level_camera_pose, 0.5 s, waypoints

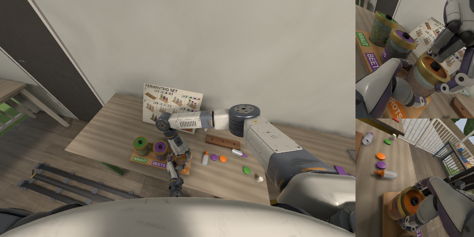R 24 638 262, 1 100 1, 67 0 -75, 81, tips 15 -1 125, 24 95 126, 7 95 125, -9 41 58, -22 41 52. L 19 706 254, 56 34 75, 80 0 -60, 78, tips 15 -2 125, 24 -95 126, 7 -94 125, -10 -42 56, -22 -42 51. Base. Head 0 52. Camera 769, 0 79 62, 100 0 0
R506659316501600501567500425081t500500500i500500500m500500500r500500500l500500500 L505676313556534575580500440078t500500500i500500500m500500500r500500500l500500500 B500500500 E500500

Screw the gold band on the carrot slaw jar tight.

R507660316502600501465502406066t501531499i498487501m500484499r499503498l500500498 L505676313556534575580500440063t503468498i499516501m500517499l501501501
